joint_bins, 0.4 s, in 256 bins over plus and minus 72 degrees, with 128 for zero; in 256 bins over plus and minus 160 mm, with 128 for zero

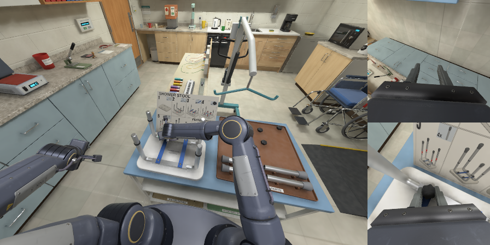R joints -25 72 28 75 95 -41 65, 543 219 76, 49 29 -83, 51 -86 0, 30. L joints 7 -21 -37 130 115 -22 -89, 271 518 220, 45 45 -77, -88 7 -47, 45. Torso joints 512. Base. Camera 51 16 728, 69 12 -71, 18 -98 0

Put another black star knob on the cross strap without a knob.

128 128 128 128 128 128 128 105 128 128 128 128 128 128 128 105 128 128 128 128
